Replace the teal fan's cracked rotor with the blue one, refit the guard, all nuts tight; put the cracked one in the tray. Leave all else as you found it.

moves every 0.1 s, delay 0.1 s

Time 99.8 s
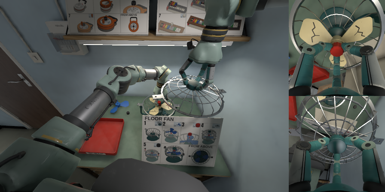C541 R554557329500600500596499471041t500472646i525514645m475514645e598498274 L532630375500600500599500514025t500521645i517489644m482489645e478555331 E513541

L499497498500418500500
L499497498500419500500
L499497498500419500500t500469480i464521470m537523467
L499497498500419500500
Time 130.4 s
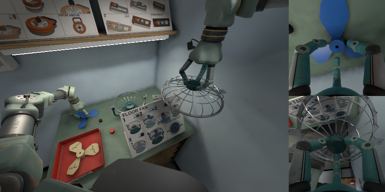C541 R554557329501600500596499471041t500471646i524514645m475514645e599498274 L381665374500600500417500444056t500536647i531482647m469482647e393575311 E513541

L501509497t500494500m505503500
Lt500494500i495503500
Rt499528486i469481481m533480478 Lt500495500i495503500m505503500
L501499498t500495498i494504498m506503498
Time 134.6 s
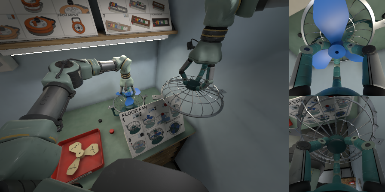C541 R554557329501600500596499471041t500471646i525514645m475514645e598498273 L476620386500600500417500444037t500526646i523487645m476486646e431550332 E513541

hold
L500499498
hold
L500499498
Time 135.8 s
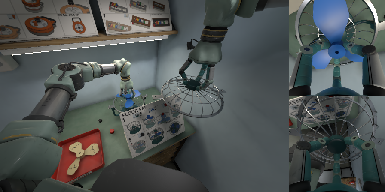C541 R554557329501600500596499471041t500471646i525514645m475514645e598498274 L475626386500600500417500444037t500526646i523487645m476486646e431553332 E513541

hold
hold
hold
hold
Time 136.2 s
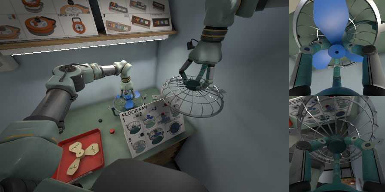C541 R554557329501600500596499471041t500471646i525514645m475514645e598498274 L475627386500600500417500444037t500526646i523487645m476487646e431554332 E513541

hold
hold
L500499499
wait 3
L500503498
L500507498
L500512498
L500514498
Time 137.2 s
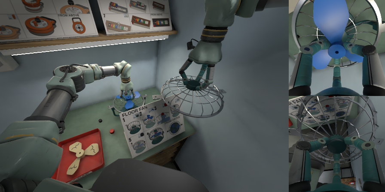C541 R554557329501600500596499471041t500471646i525514645m475514645e598498274 L475629387500600500417500444037t500526646i523487645m476487646e431556332 E513541

L500516498
L500516498
L500514499
L500512498
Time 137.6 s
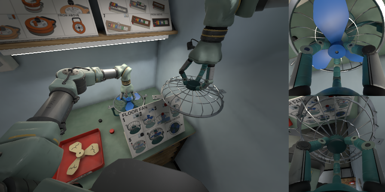C541 R554557329501600500596499471041t500471646i525514645m475514645e598498274 L475634386500600500417500444037t500526646i523487645m476486646e431559332 E513541

L500508498
hold
hold
Lt500481492i476514487m525514487
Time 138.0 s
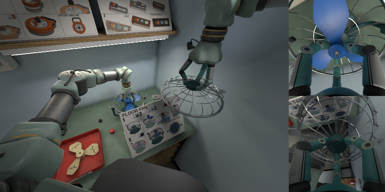C541 R554557329501600500596499471041t500471646i525514645m475514645e598498274 L475637387500600500417500444037t500526646i523487645m476486646e431560333 E513541

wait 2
Lt500490497i488508495m513508495
L500500499t500501500i500501500m501500500
Lt500501500i501499500m499499500
Lt500502500i502499500m498499500
Lt500503500i502498500m497498500
Lt500506500i505497500m495497500
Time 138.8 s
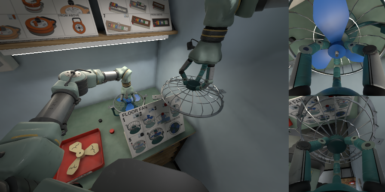C541 R554557329501600500596499471041t500471646i525514645m475514645e598498274 L475637387500600500417500444042t500529646i525486646m475485646e432560333 E513541

Lt500506500i506496500
hold
L500497497i502499501m498499501
L500492498
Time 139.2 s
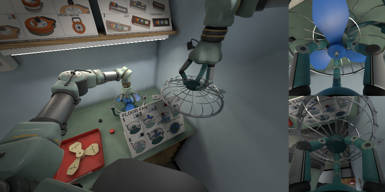C541 R554557329501600500596499471041t500471646i525514645m475514645e598498273 L475637387500600500417500444054t500535646i531482646m470483646e432560332 E513541

L500485498m500500501
L500473498
L498462495t500497501i497502500m503502500
L490458483504501500500t500491498i488507496m512507496e477470492
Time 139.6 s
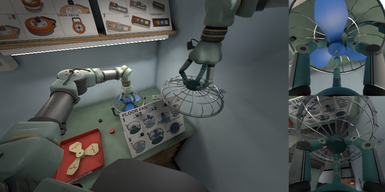C541 R554557329501600500596499471041t500471646i525514645m475514645e598498273 L475632386500600500417500444054t500535646i531482647m470482647e431556332 E513541

L480460468508502500500t500498501i497502500m504502500e454471483
L470472453511503499500t500495499i493504498m507504498e435479473
L464485443513504499500t500488497i487508495m514508495e427489465
L460502437514506500500t500499500i502499501m498499501
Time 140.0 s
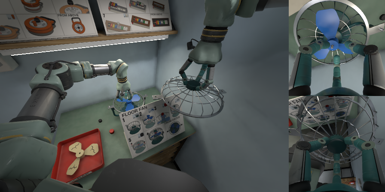C541 R554557329500600500596500471041t500471646i525514645m475514645e598498273 L468621377500600509416505446038t500529646i523487645m477487645e412548325 E513541

L459516435514508502500t500504501
L461531436510510503500
L465542441505511504500t500503501
L470553448498509503500
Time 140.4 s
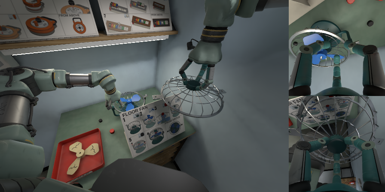C541 R554557329501600500596499471041t500471646i525514645m475514645e599498274 L455627359500597523412511454042t500530646i525486646m475486647e393553313 E513541

L474561457491505502500
L479564466486501500500
L484561475484499500500
L489551482485499499500
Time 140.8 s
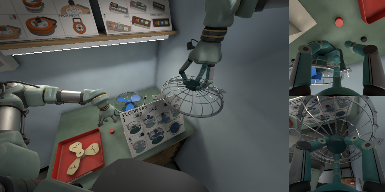C541 R554557329501600500596499471041t500471646i525514645m475514645e599498274 L447646346499599514409505459043t500530647i526485647m475485647e389562309 E513541

L493538489488500499500
L497523493491501499500
L499511496
hold
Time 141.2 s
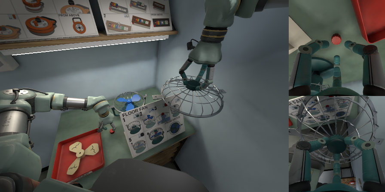C541 R554557329501600500596499471041t500471646i525514645m475514645e599498274 L444659342500600501409500458043t500530647i526485647m475485647e390567310 E513541

hold
hold
hold
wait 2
Rt499529486i470481481m534480478 L501498500
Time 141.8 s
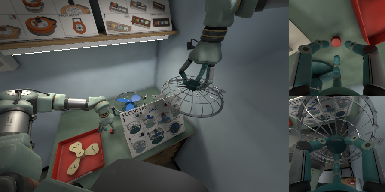C541 R554557329501600500596499471041t500471646i525514645m475514645e599498274 L444659342500600500409500458043t500530647i526485647m475485647e391567310 E513541

hold
hold
hold
Rt499528486 L502505498
L503512498
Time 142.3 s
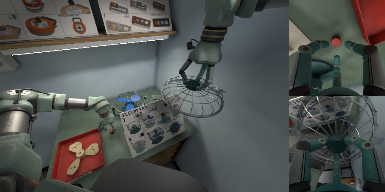C541 R554557329501600500596499471041t500472646i525514645m476514645e598498274 L444659342500600500409500458043t500530647i526485647m475485647e391567310 E513541

L503520497
L502523498
L501523498
L501519498t500496500i496502500m504502500
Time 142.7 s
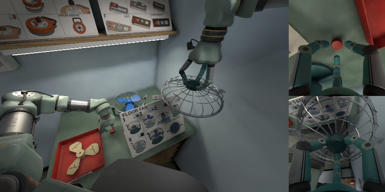C541 R554557329501600500596499471041t500471646i525514645m476514645e598498274 L445666342500600500409500459043t500530647i526485647m475485647e393571311 E513541

L500513498t500495500m505503500
L501507498t500495500i496502500
Lt500495500i496502500m504503500
Lt500499500i499501500m502501500
